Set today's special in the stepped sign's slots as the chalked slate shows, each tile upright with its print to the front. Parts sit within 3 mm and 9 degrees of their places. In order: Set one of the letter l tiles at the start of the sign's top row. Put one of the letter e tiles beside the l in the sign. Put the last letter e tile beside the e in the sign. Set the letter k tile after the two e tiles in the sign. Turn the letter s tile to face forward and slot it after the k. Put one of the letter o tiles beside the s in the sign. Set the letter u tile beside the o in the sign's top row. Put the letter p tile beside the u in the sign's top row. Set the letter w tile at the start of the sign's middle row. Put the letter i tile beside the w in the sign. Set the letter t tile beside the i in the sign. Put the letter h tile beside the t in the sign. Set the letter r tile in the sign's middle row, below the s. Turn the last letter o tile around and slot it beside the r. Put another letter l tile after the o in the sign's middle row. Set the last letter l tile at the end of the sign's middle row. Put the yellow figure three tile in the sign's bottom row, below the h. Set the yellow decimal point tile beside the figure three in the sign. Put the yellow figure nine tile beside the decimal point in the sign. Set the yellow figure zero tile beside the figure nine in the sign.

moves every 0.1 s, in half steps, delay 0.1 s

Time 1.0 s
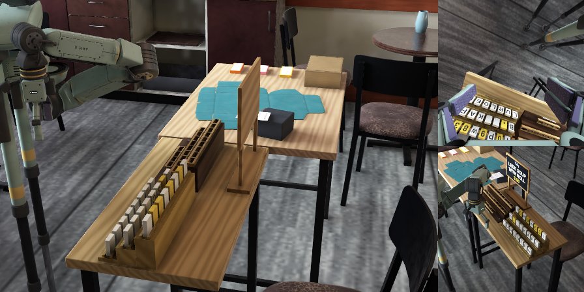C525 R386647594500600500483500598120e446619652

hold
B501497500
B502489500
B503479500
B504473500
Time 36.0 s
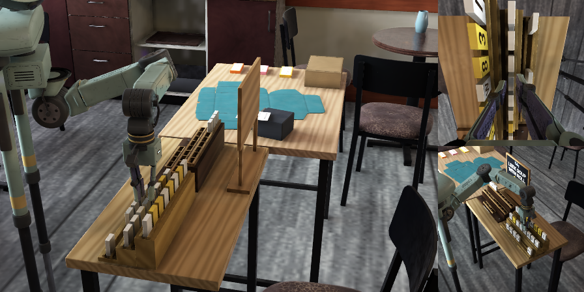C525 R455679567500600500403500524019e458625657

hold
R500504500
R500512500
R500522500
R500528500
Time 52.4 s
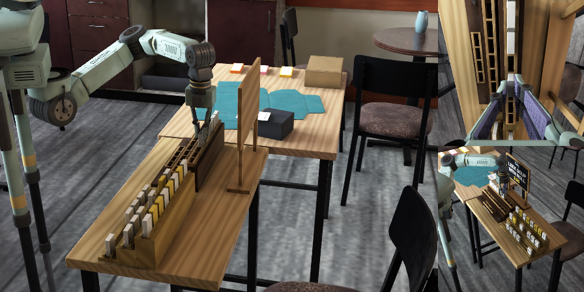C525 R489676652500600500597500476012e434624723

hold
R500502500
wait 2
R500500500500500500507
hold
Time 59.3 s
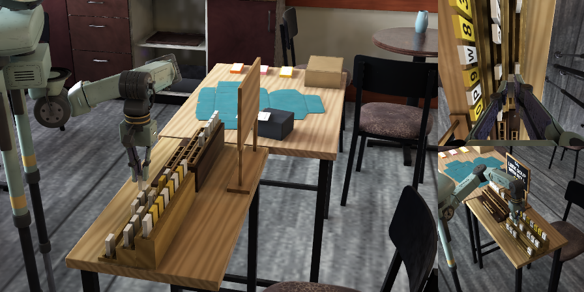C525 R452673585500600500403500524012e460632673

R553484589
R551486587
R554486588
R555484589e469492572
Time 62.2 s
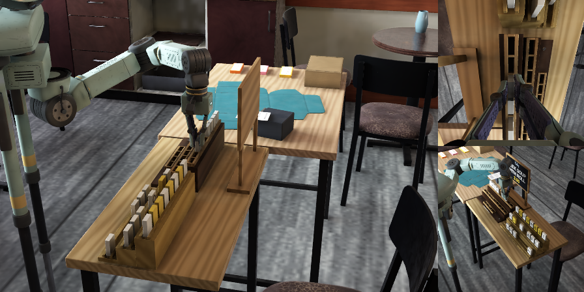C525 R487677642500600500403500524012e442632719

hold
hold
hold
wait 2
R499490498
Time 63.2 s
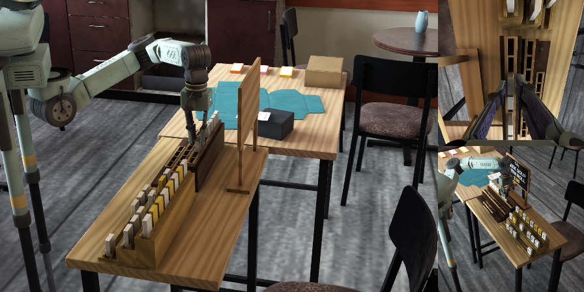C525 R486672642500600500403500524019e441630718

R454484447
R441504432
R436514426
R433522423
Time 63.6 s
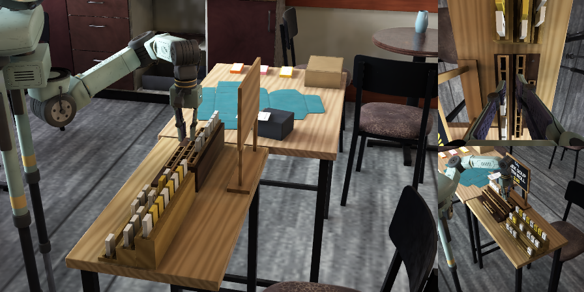C525 R477669632500600500403500524019e443626713

R433526423
R435528424
R436530426
R441532432e529510445
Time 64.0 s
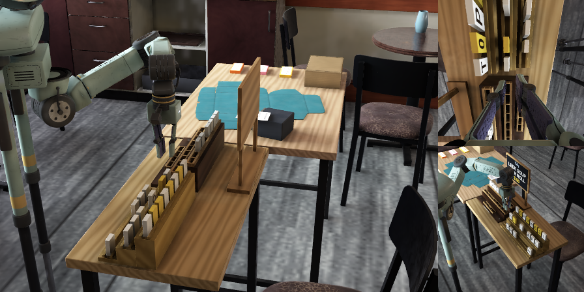C525 R463674615501600500403500524019e448624703

R449534441e536536447
R463536458e528534459
R476538471
R489534486
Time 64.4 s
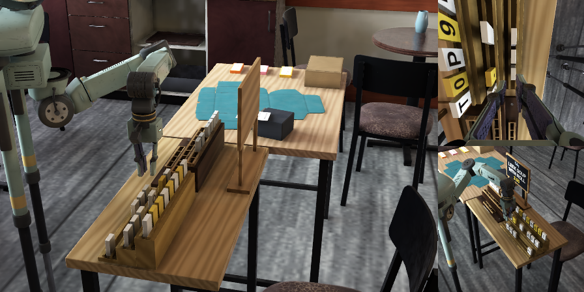C525 R452681602501600500403500524019e455628692

R496528495
R500518500
R501510502
hold
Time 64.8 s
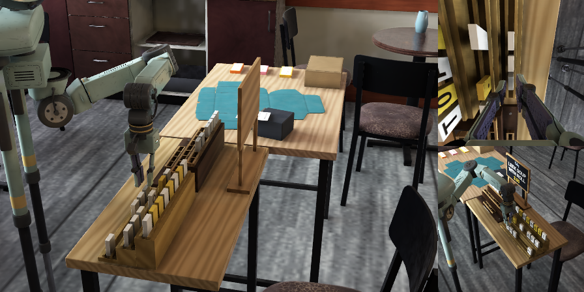C525 R450688600500600500403500524019e456631690

hold
hold
R500508500
R500518500
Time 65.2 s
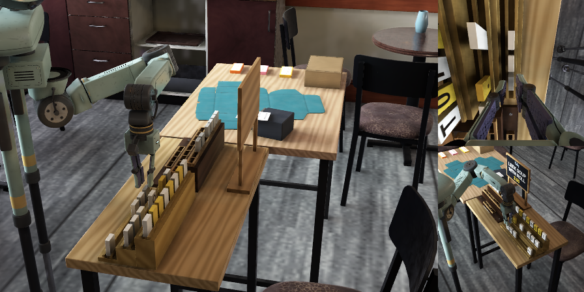C525 R451688600500600500403500524019e456631691

R500526500
R500528500
R500520500
R500510500
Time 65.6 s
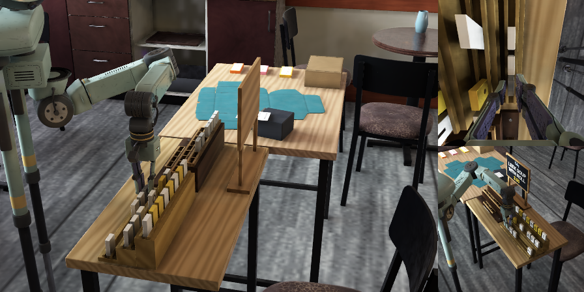C525 R451694600500600500403500524019e457633691

R500504500
R500502500
R500500500500500500491
R500500500
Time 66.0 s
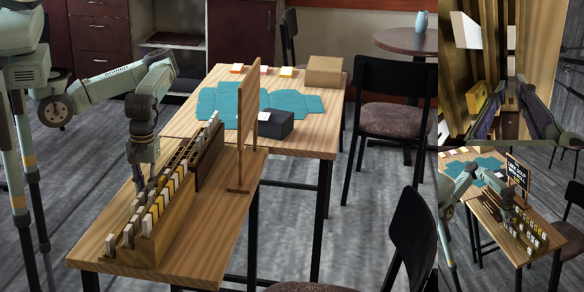C525 R451695600500600500403500524019e457634691

hold
hold
hold
R500500500500500500497
hold
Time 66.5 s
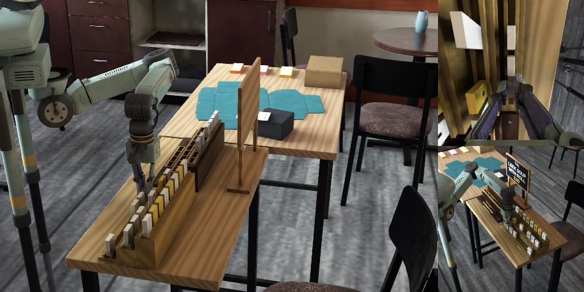C525 R451695600500600500403500524012e457634691

hold
R500490500
R500480500
R500466500
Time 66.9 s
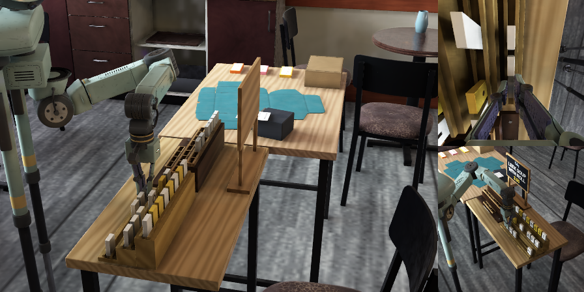C525 R451694600500600500403500524012e457633691

R501452502
R509438508
R520432517
R538438536
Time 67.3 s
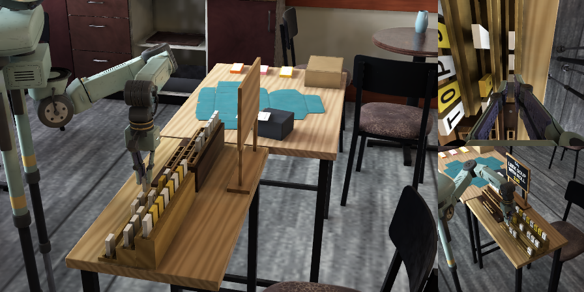C525 R451684601500600499403500524012e455629691

R555448553
R566458565
R569466568
R572472568
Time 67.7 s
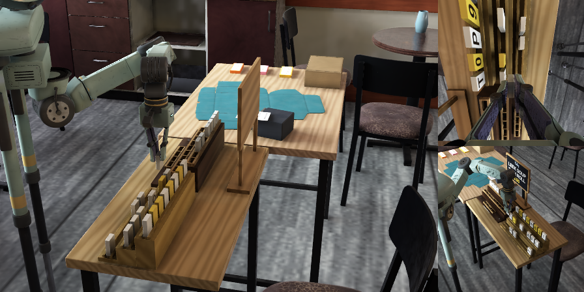C525 R462672611500600499403500524012e451627700

R570478566
R564486561
R558494558
R543508542
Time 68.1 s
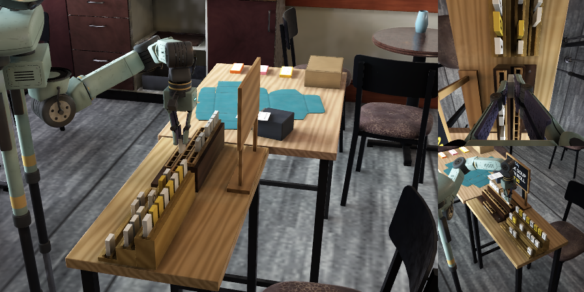C525 R477666626500600499403500524012e447628709

R531520529
R517526514
R505522503
R500516500
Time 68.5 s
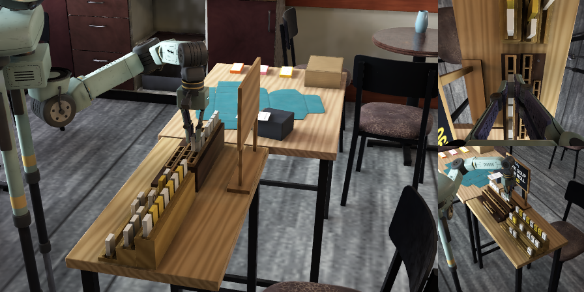C525 R484670633500600499403500524012e446631712

R499512498
hold
hold
hold
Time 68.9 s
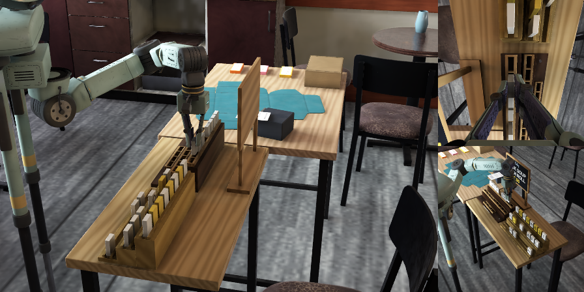C525 R484672633500600500403500524012e446633712

R500504500
R500508500
R500514500
R500516500
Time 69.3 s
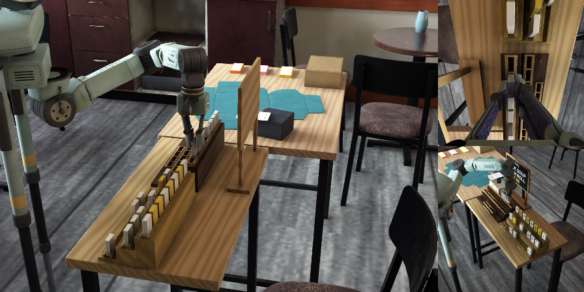C525 R484674633500600500403500524012e446633712

R500516500
R500514500
hold
hold
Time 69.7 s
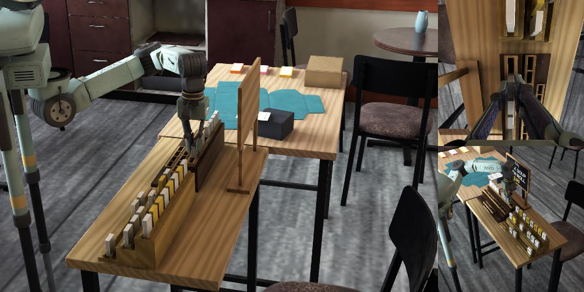C525 R484677633500600500403500524012e447635713

hold
R500500500500500500507
hold
hold
hold
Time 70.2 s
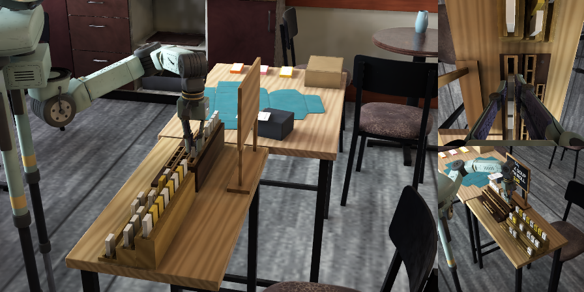C525 R484677633500600500403500524018e447635713

hold
hold
R500490500
R499478498
R497466490
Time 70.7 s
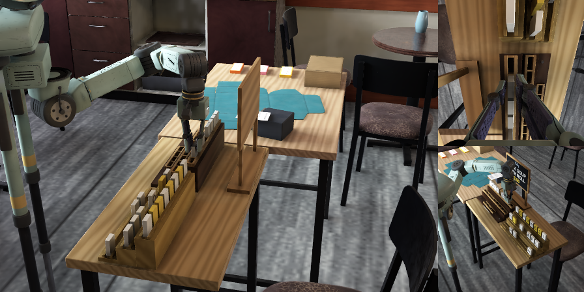C525 R484676633500600500403500524019e447634713

R494460474
R488462451
R483468429
R479476411
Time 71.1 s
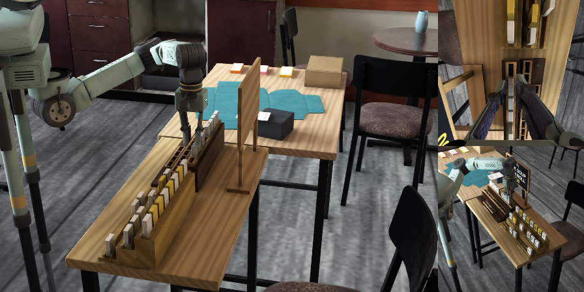C525 R483668627500600500403500524019e448629707

R475482401
R474486400
R474488397500500500500
R478496404
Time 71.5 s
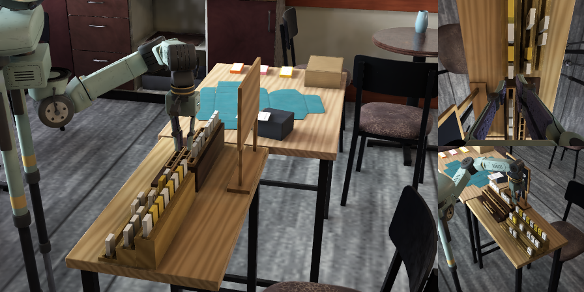C525 R477664606500600500403500524019e454624690

R478502414
R484514433
R489524452
R494528474
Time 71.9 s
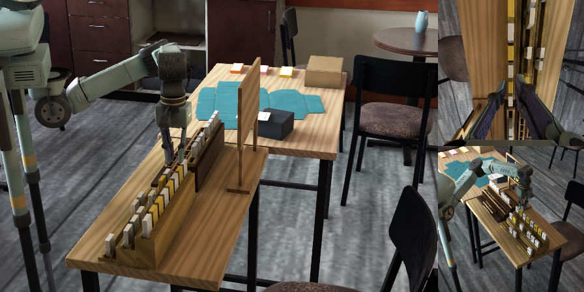C525 R473664587500600501403500524019e456623674

R498526494
R500518500
R501512502
hold
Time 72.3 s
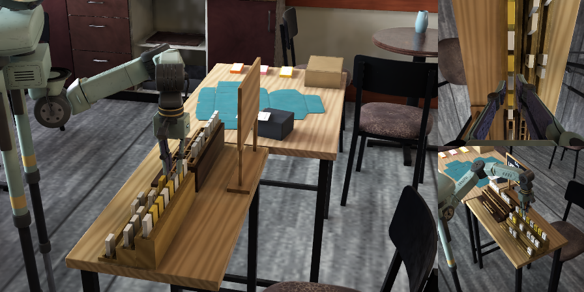C525 R472669584500600500403500524019e458625671

hold
hold
R500508500
R500518500
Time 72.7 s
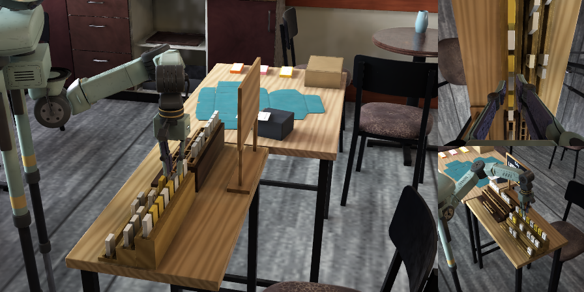C525 R472670584500600500403500524019e458625672

R500526500e507520502
R499528498
R499520498
R500512500
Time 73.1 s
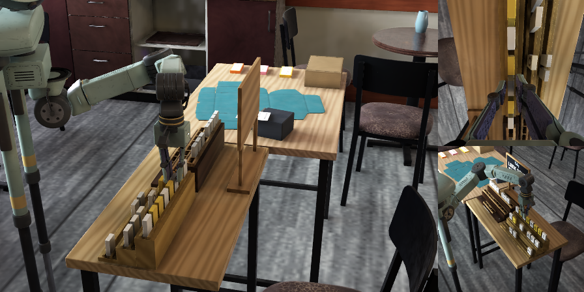C525 R472676584500600500403500524019e459628672

hold
hold
R500500500500500500491
hold
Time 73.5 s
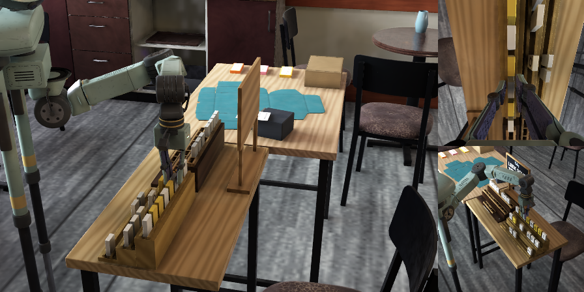C525 R472677584500600500403500524019e459629672

hold
hold
hold
R500500500500500500497
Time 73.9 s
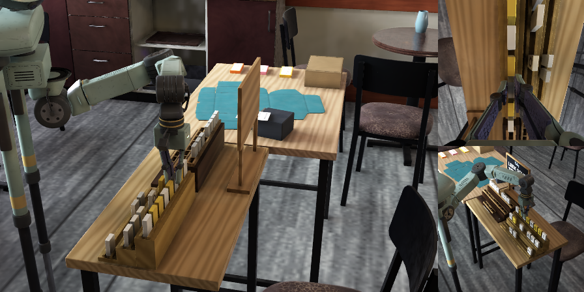C525 R472677584500600500403500524012e459629672

hold
hold
R500490500
R500476500
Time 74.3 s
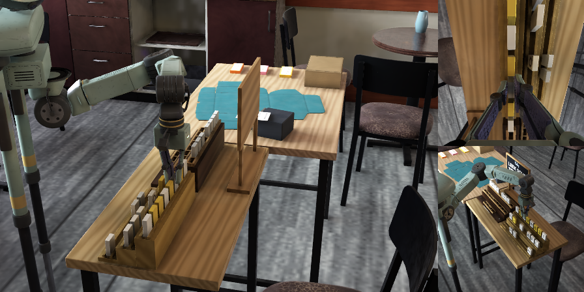C525 R472676584500600500403500524012e459629672

R500460500
R500448503
R503436516
R510432534
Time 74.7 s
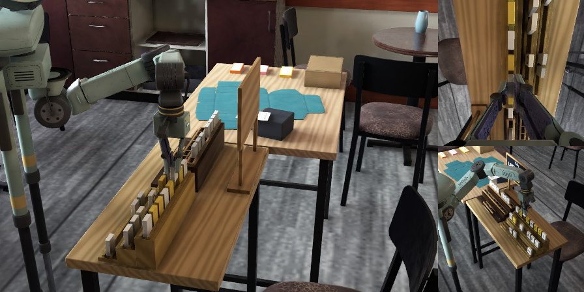C525 R472667585500600500403500524012e458625672

R518450566
R524478592
R526504603
R524518602
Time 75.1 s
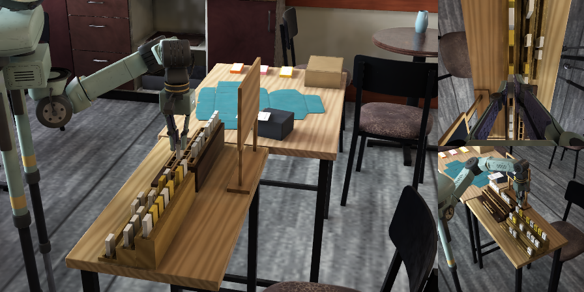C525 R476658597500600500403500524012e455622682

R524526595
R522530583
R517536564
R509538542
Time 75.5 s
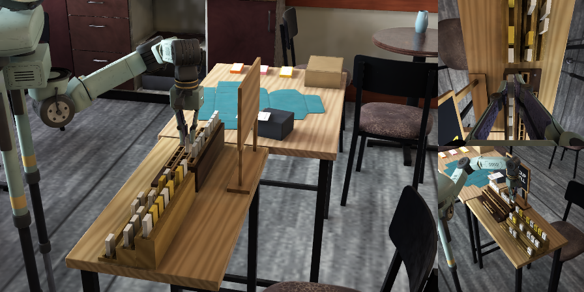C525 R481664620500600500403500524012e451627700

R505536522
R501528507
R500520500
R502512499
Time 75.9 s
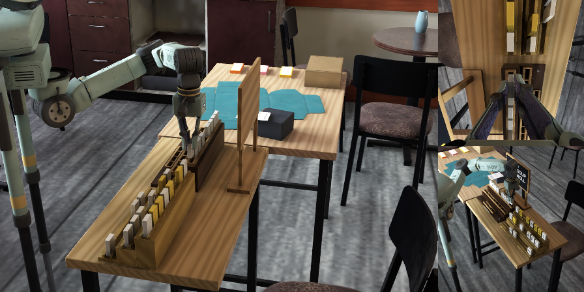C525 R482671624500600500403500524012e450631706

R502506499
hold
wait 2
R498502501
R498508501
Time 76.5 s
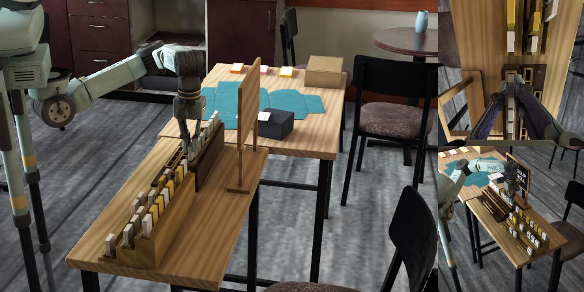C525 R482673624500600500403500524012e450632706

R500514500
R500516500
R500516500
R500514500
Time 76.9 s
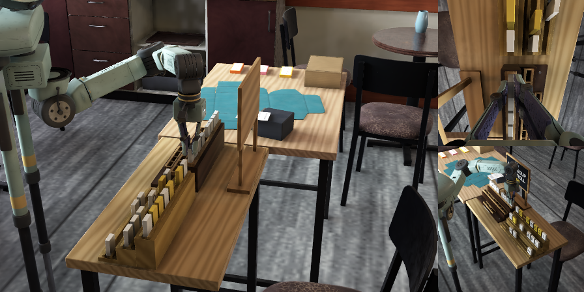C525 R482675624500600500403500524012e450633706

hold
R500502500
hold
hold
R500500500500500500507
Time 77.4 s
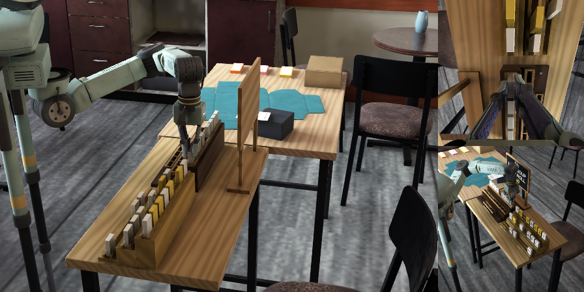C525 R482677624500600500403500524012e450634707

hold
hold
hold
hold
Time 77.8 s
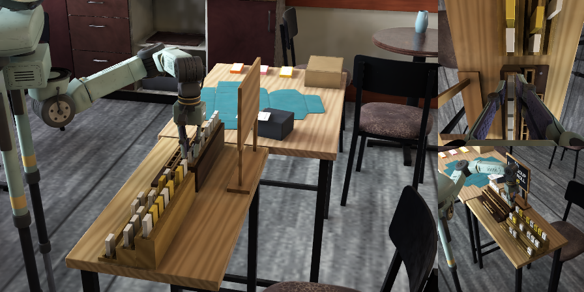C525 R482677624500600500403500524019e450634707

hold
R500490500
R499478498
R497466490
R492462475
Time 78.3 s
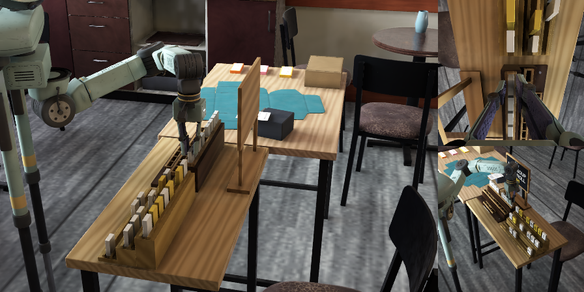C525 R482675624500600500403500524019e450633706

R486462449
R483468426
R477476410
R475482401
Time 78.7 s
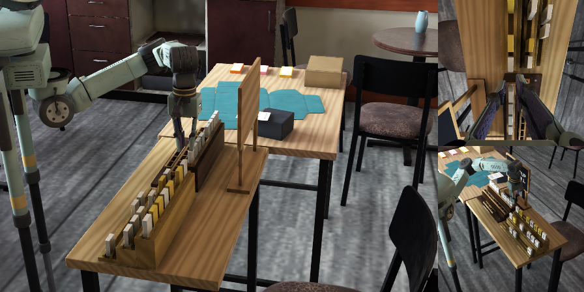C525 R479667614500600500403500524019e452627697

R474486397
R476490398
R474492397
R474494400
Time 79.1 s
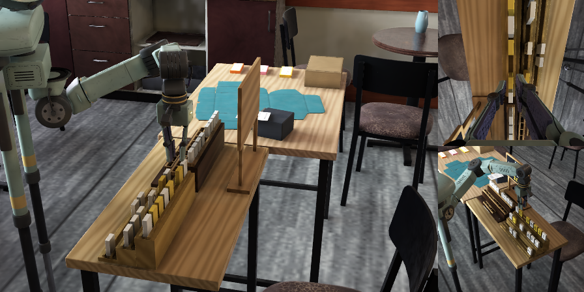C525 R473663589500600501403500524019e456623677

R476498405
R478504414
R484516433
R490526454
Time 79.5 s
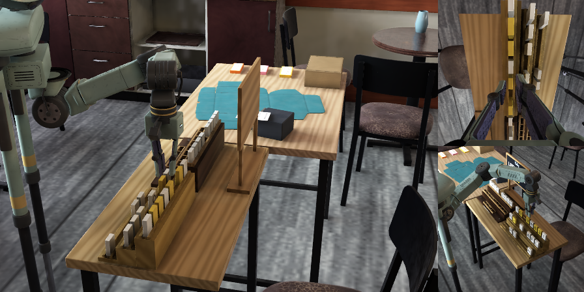C525 R468663569500600501403500524019e456622657

R495528475
R498524494
R500518500
R500512500
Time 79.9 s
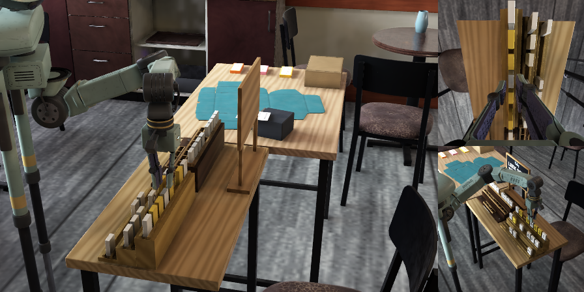C525 R467669564500600500403500524019e457624652

hold
hold
hold
R500508500
R500518500
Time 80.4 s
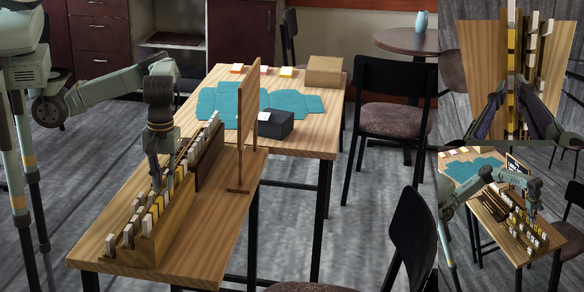C525 R467670564500600500403500524019e457625653

R501526502
R500528500
R500522500
R500512500
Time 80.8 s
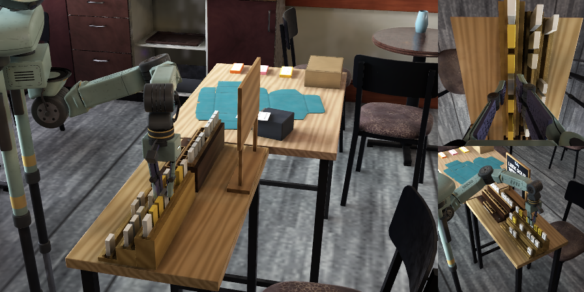C525 R467676564500600500403500524019e458627653

hold
hold
R500500500500500500491
hold
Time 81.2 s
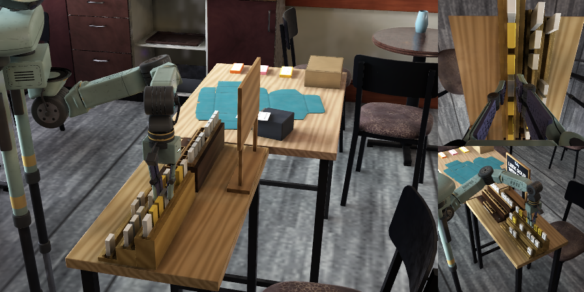C525 R467677564500600500403500524019e458628653

hold
hold
hold
R500500500500500500497
hold
